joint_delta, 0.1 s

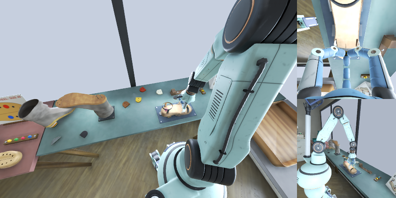R joints 32 18 133 10 22 -2, 277 -189 94, 0 0 -100, 77 -64 0, 7, tips 0 -12 133, 9 6 133, -10 6 132. Torso joints 280. Base. Camera 37 183 717, 51 -21 -84, -38 -93 0

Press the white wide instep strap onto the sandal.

R500500500499500501493t500509494i489491490m511493491 B500500500
